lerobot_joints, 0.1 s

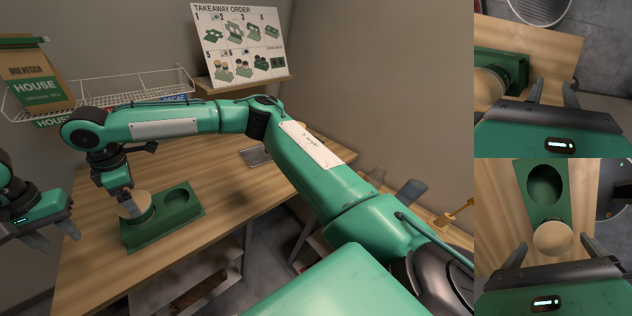R joints 96 6 -85 92 97 -95 -11, 514 94 144, -1 0 -100, -99 -13 1, 110. L joints 114 55 -107 123 -74 87 -108, 460 240 134, -6 0 -100, -11 99 1, 39. Torso joints 574. Base. Camera 133 -35 515, 70 -34 -63, -44 -90 0
{"right_j1.pos": 96.5, "right_j2.pos": 6.4, "right_j3.pos": -85.4, "right_j4.pos": 92.2, "right_j5.pos": 96.8, "right_j6.pos": -94.9, "right_j7.pos": -11.0, "right_grip.pos": 100, "left_j1.pos": 114.0, "left_j2.pos": 55.0, "left_j3.pos": -106.6, "left_j4.pos": 123.0, "left_j5.pos": -74.0, "left_j6.pos": 86.9, "left_j7.pos": -108.4, "left_grip.pos": 35, "t1.pos": 573.6, "forward.pos": 0.0, "left.pos": 0.0, "turn_left.pos": 0.0}

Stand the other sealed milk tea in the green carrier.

{"right_j1.pos": 99.2, "right_j2.pos": 10.2, "right_j3.pos": -83.9, "right_j4.pos": 93.6, "right_j5.pos": 99.8, "right_j6.pos": -97.0, "right_j7.pos": -12.7, "right_grip.pos": 100, "left_j1.pos": 114.1, "left_j2.pos": 54.8, "left_j3.pos": -106.5, "left_j4.pos": 122.9, "left_j5.pos": -74.0, "left_j6.pos": 86.9, "left_j7.pos": -108.3, "left_grip.pos": 35, "t1.pos": 573.1, "forward.pos": 0.0, "left.pos": 0.0, "turn_left.pos": 0.0}
